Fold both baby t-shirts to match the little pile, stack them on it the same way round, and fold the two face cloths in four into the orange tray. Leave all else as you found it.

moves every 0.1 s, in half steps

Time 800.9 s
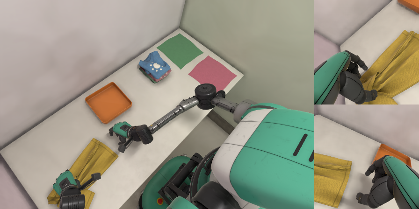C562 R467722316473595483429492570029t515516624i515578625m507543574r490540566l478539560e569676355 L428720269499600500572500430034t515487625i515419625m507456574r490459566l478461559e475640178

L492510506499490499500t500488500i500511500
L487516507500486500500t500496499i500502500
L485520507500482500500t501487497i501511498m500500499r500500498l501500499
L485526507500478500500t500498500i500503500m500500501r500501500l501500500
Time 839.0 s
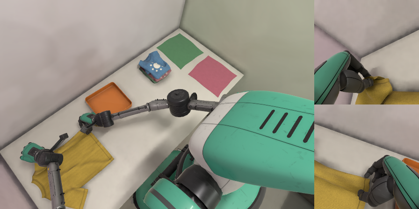C562 R423738331471591471429500570019t515523624i515570625m506543574r490540566l479539559e536672343 L376730301473596503589526462000t515462625i516448626m507455563r490457556l478458551e453666220

R500508500 L489508511500498497500
hold
R500502497 L499502501500498500500
hold
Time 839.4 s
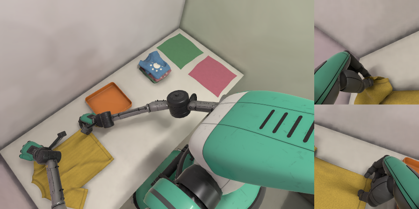C562 R423739331470591471429499570019t515523624i515570625m506543574r490540566l479539559e536672342 L375731303474597503590525463000t515462625i517448626m507455563r490457556l478458551e453667222

hold
hold
hold
R503504503
R503508503497500500500
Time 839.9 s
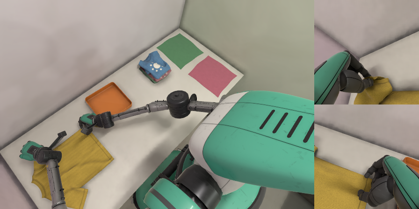C562 R423739331470591471429499570019t515523624i515570625m506543574r490540566l479539559e536672342 L375731303474597503590525463000t515462625i517448626m507455563r490457556l478458551e453667223

R503512503
R503512503
R503510503
R503508503
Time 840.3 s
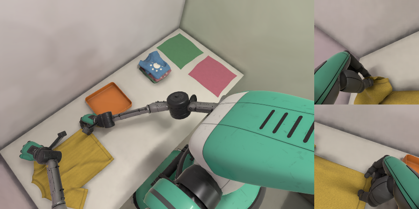C562 R423742332470591470429500570019t515523624i515570625m506543574r490540566l479539559e536673341 L375731303474597503590525463000t515462625i517448626m507455563r490457556l478458551e453667223

R501506501
hold
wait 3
R500500500
R499502499
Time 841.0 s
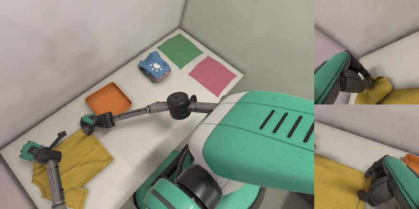C562 R423743332470591470429500570019t515523624i515570625m506543574r490540566l479539559e536674341 L375731303474597503590525463000t515462625i517448626m507455563r490457556l478458551e453667223

R499504499
R499506499
R499506499i500501500
R499506496t500504500i500496500m500500499r500500499l500500499
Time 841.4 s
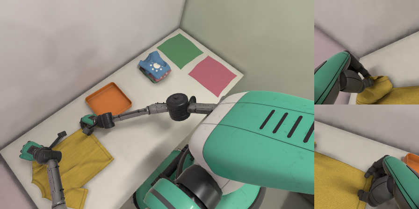C562 R423744332470591470429500570019t515523624i516570625m506543574r490540566l479539559e536674339 L375731303474597503590525463000t515462625i517448626m507455563r490457556l478458551e453667223

R499506499t500509499i500492499m501500497r500500497l500500497
R499506499t501510498i501491498
Rt500507499m500500497r500500497
R501506499t499502500i500498500m500500497r500500497l501501498
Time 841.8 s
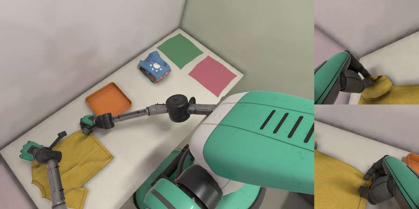C562 R422744331470590469429500570006t517532622i516562623m507543571r490540563l479539557e535673338 L375731303474597503590525463000t515462625i517448626m507455563r490457556l478458551e453667223

Rt499498501i499502501m500500497l501501498
Rt499497501i499503501m500500497r500501498l500501498
Ri499503501m500501499
Rm500500501r500501501l500500501
Rt498497501i499503501m500500502r500500502l500499502
R501506501t499504500i500497500m500500503
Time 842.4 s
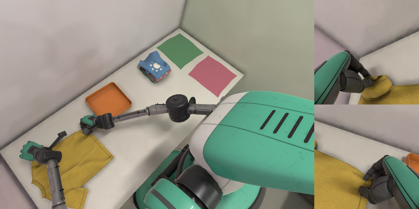C562 R422744331470590469429500570006t516532623i516562624m507543569r490541562l479540556e535673338 L375731303474597503590525463000t515462625i517448626m507455563r490457556l478458551e453667223

Rt500514496i502487496m500501500r499500500
Rt502525490i504476490m500501498r500501498l500501498
R500506500t502524490i504477490m500500497r500500497l501501498
R500504500m500500497r500501497l501501498
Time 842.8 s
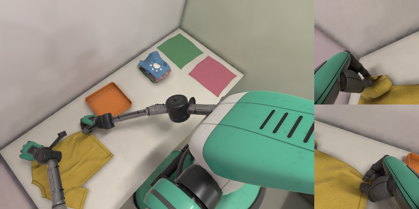C562 R422744331470590469429500570000t517539622i517555622m507544567r490541560l479541555e535673338 L375731303474597503590525463000t515462625i517448626m507455563r490457556l478458551e453667223

R500506500m500500497r500501497l501501498
R501506499t501522490i503479490m500500497
Ri504479490m500500497r500501497l500500498
Rt502523490i504478490m500501498l500500498
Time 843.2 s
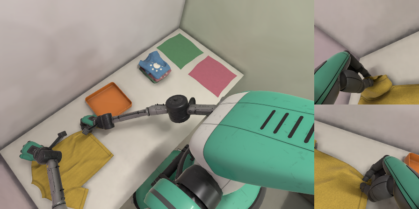C562 R422744331470590470429500570000t517539622i517555623m507544564r490542557l479541552e535673337 L375731303474597503590525463000t515462625i516448626m507455563r490457556l478458551e453667223

R500506500i503478489
R500508500i504477489
Rt502524489
hold
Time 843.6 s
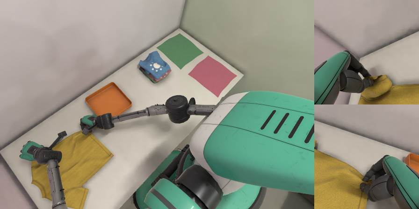C562 R422744331470590470429500570000t517539622i517554623m507545563r490543556l478541551e535673337 L375731303474597503590525463000t515462625i516448626m507455563r490457556l478458551e453667223

R503508500t502525489i504477488
hold
Ri504476488
hold
R501508501t502525488
hold
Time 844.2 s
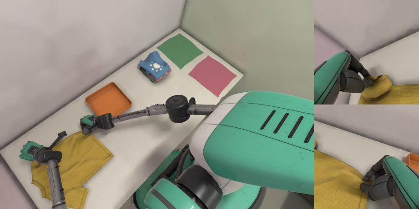C562 R422744331470590469428500570000t517540623i517554624m507545563r490543556l478541551e535673337 L375731302474597503590525463000t515462625i516448626m507455563r490457556l478458551e453667223

hold
Rt502526488
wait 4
Ri505475487
hold
hold
R504504501503500500500 L503496497500502500500
R504500501504500501500 L507492493499502501500
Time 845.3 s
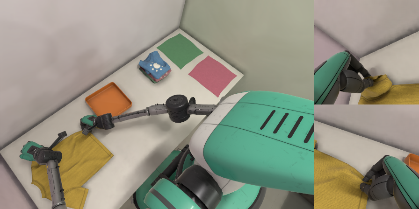C562 R422744331470591470428499570000t517540623i516555624m507545563r490543556l478541551e535673338 L376730302474597503589525462000t515462625i516448626m507455563r490457556l478458551e453667222

R504498501507500504500 L511490486500504503500
R506492500509500506500 L515488481500506506500
R507488498510500507500 L520488480500506506500
R506486497510500507500 L522488480500506506500
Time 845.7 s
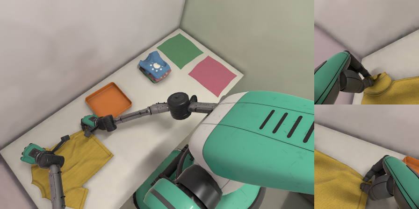C562 R423742331466591476429492570000t517540623i516555624m507545563r490543556l478541551e537675341 L379728299470595503587528459000t515462625i516448626m507455563r490457556l478458551e454665216

R507490498513502507500 L522492477500506506500
R507490496514502508500 L524494476499508507500
R508492494516500510500 L525498474499506507500
R508490494516500510500 L525498474502506507500
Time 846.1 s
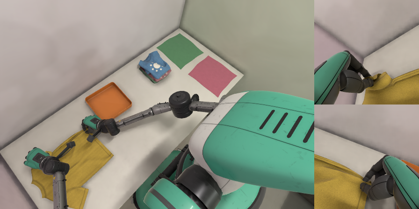C562 R424740331460590485430480569000t517540623i516555624m507545563r490543556l478541551e540677344 L384727294466594504583532455000t515462625i516448626m507455563r490457556l478458551e456662209

R510492496514500508500 L525498474502506507500
R508494494514500508500 L524500476502506507500
R508498494514502508500 L524504476500506508500
R510498493514502508500i505474487 L524508476500506508500
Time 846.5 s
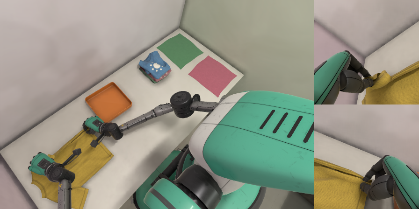C562 R426739330454589495432469567000t517540623i516555624m507545563r490543556l478541551e542679345 L388727289460592507579538452000t515461625i516448626m507455563r490457556l478458551e458659203

R510498493514500508500 L524510476502506507500
R508498491514500508500 L524512476502506507500
R508500491514502508500t502527487 L522514477502506507500
R508502491511502508500i505474486e508516489 L521514478502506507500
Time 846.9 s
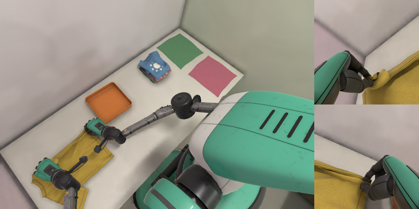C562 R428738329448586503435458564000t517540623i517555624m507545563r490543556l478541551e543681345 L393730285456589509575542449000t515461625i516448626m507455563r490457556l478458551e460657198

R508504491509502506500e508516491 L521516478502506507500
R507504493509502503500i505473486e506512491 L521518478500506506500
R507504493509500503500e501508493 L520520480500504506500
R506504494507500504500 L515516484501504504500
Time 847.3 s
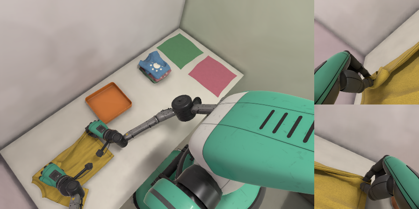C562 R429739328446584508437453562000t517540623i517555625m507545563r490543556l478541551e544683343 L397733281452587511571546446000t515461625i516448626m507455563r490457556l478458551e461655195

R507506496506502503500 L513514487500504503500
R506506494504502501500 L510512490
Re504508493 L506506494500502503500
R500500500501500501500
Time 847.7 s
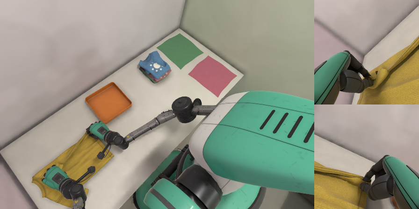C562 R430740327445583511438451561000t517540623i517555625m507545563r490543556l478541551e545684342 L399735279451586513569547445000t515461625i516448626m507455563r490457556l478458551e462655195

L500500500500500500500
hold
hold
hold
hold
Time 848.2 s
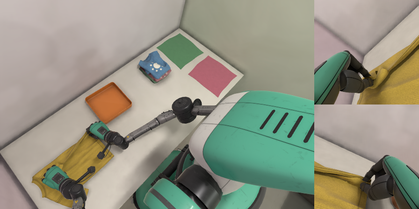C562 R429740327445583511438450561000t517540623i517555625m507545563r490543556l478541551e545685341 L399735279451587512569547445000t515461625i516448626m507455563r490457556l478458551e462655195

R504500499499500499500 L504496496504502504500
R506500497 L507494493506502508500
R506502494497500497500 L508492491507502510500
R506502494 L506492491507504510500
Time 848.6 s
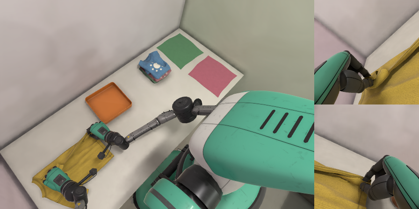C562 R430740326446583510438452562000t517540623i517555625m507545563r490543556l478541551e545685342 L400734278447583516566553446000t515461625i516448626m507455563r490457556l478458551e463654194

R506500494497500497500 L506494491509504508500
R506500494 L507494493509504508500
R506500494497498497500 L508492491507504510500
R506502494 L508494491507504510500
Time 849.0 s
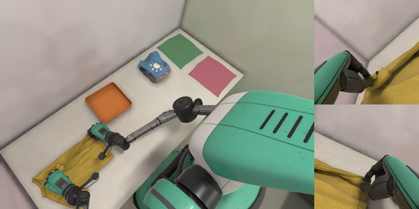C562 R432740325447585508436454562000t517540623i517555625m507545563r490543556l478541551e546685343 L401732277442579522560559447000t515461625i516448626m507455563r490457556l478458551e463653192

R503500497499500499500 L504494496
L501498499
L500498500501500501500
hold
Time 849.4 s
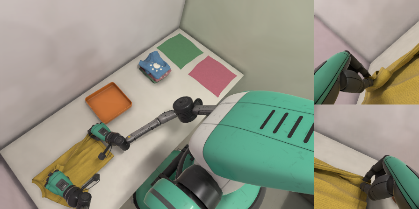C562 R432741325448585508436455562000t517540623i517555625m507545563r490543556l478541551e546685343 L401732277441577524559562448000t515461625i516448626m507455563r490457556l478458551e463653192

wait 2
L500500500
hold
Rt502526488 Lt504466484i507532483
Rt501515493i503484492m500500502r500499502l500499501 Lt502479490i504520490m500501503r500501502l500501501
Rt499496499i500503499m500499506r500498506l501498505 Lt501501497i500495499m500502507r500502506l501502505
Rt498484501i498515501r500497507l501497506 Lt500515499i499482500m500500508r500501506l501503506
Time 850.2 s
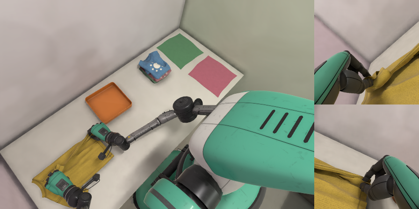C562 R432741325448585508436455562000t517539623i517555624m507545565r490541558l478540553e546685343 L401732277441577524559562448000t515462625i516447626m507456566r490458558l478460552e463653192

Rt497482502i497517501m499499508r500499507l500499506 Lt499517499i498479500m500500509r500501504l501501507
Rt498484502i498515501l500500504 Lt499517501i498483500r500500502
Rt499494500i499505500m500499504r500500502 Lt500507500i500495499m500500502r500500502
Rt500496500m500500502r500500502 Lt500501501i500501500m500500501r500500502
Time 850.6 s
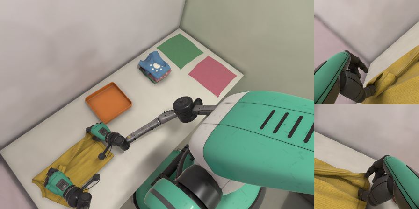C562 R432740325448585508436455562019t515524624i515572625m506543573r490540565l479539559e546685343 L401732277441577524559562448022t515479624i515427625m507456574r490459563l479461559e463653192

Ri500499500 Lt500499500r500500502l500500501
Lr500500502
Rt499496501
Lr500501501
Rt500501500i501496499r500500499
Rt500505499i501493499m500500497r500500497l500500498
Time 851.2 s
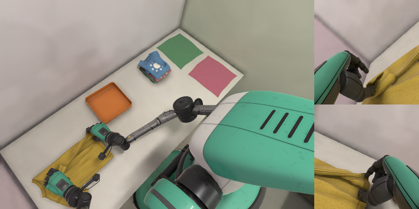C562 R432740325448585508436455562017t515524624i515570625m506543574r490540566l479539559e546685343 L401732277441577524559562448020t515478624i515429626m507457574r490460566l479461560e463653192

L501500499
R501496499m500500497r500500497l501500497 L507502496499500499500
R501490499t500501500i500499500m500500497r500500497 L511502491
R503484497499500499500t500499501i499501501l500501498 L517502486497500497500
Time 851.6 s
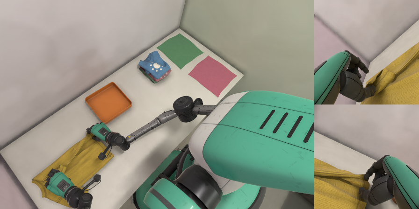C562 R432740325448585508436455562011t515528623i516565624m506543570r490540562l479539556e546685343 L403732276441577524559561448020t515477624i515429626m507457575r490460566l479461560e464653192

R503480497t500494501i499506501m500500502r500501503l500500502 L520504483497500497500
R506476497499500499500m500500502l500499503 L521504481497500497500
R508476497497500497500m500500502 L522502480497500497500
R511472497494498497500i500501500m500500502r499500502l500500502 L521500481497500494500
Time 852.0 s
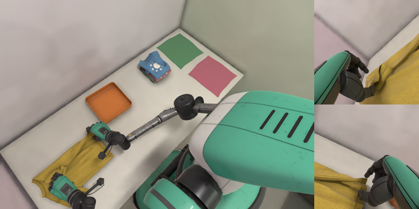C562 R433735324449586506435457563019t515523624i515571625m506543571r491541565l479538559e547685346 L407733272443579522561559446020t515478624i515429626m507457574r490460566l479461560e464649190

R516470498493498496500 L520498483497498494500
R518470501493498496500m500500502 L517498483497498494500
R521470501490498496500m500500502e515490531 L518498484497500494500
R524474501490500496500e515492531 L517498486496500493500
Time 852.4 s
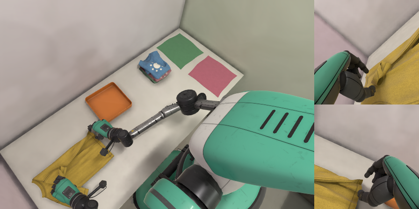C562 R438729324452588501433463565020t515523624i515571625m506543574r490541566l479539560e550684351 L411733268446582520563555446020t515478624i515429626m507457575r490460566l479461560e465645189

R525476502491500494500 L515496487496500493500
R527482501491500494500 L513494490496498493500
R525480500491498494500 L514490494496498493500
R528484500491498494500 L514486497496498493500
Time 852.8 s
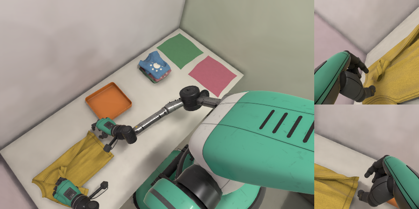C562 R443725324455589495432469566020t515523624i515571625m506543574r490541566l479539560e554683357 L414732267451585517567550445020t515478624i515429626m507457575r490460566l479461560e465641188

R530484501493498496500 L516484498494498492500
R531486500493500496500 L514480500494498492500
R531490500491500494500 L516478501496498493500
R530492501491500494500 L514476503494498494500
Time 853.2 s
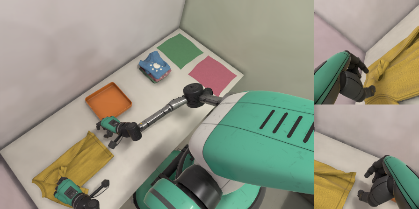C562 R450723324458590490431475568020t515523624i515571625m506543574r490541566l479539560e558683361 L418728267455588514570544444020t515478624i515429626m507457575r490460566l479461560e466636187

R528494500493500496500 L514478505494500494500
R524494501494500497500 L511482506497500494500
R517498500 L507486504499500496500
R508498500
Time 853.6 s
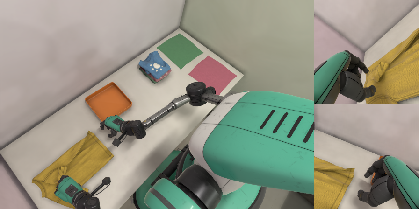C562 R454722324460591487430479568020t515523624i515571625m506543574r490541566l479539560e562684363 L420725267458590511572541443020t515478624i515429626m507457575r490460566l479461560e466633187

R503500500499500499500
hold
hold
R494500503e494492503
